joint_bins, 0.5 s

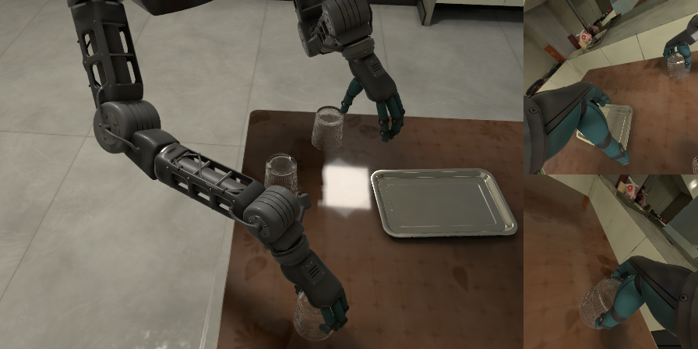R joints 34 18 -24 67 22 -57 11, 690 -241 821, 1 2 -100, 100 8 1, 67, tips 15 1 125, 22 83 125, 4 83 125, -12 78 122. L joints 22 4 -31 116 -4 -100 31, 511 59 984, 0 -2 -100, -100 0 0, 96, tips 15 11 123, 21 -105 124, 4 -105 125, -13 -106 122. Torso joints 388. Base. Camera 950 -602 1623, -53 45 -72, 65 76 0

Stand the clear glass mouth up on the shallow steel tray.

113 135 155 165 175 111 131 135 128 128 128 128 127 128 128 126 128 128 125 127 113 154 148 140 190 166 155 255 128 128 128 128 128 128 128 128 128 128 128 128 128 128 128 128
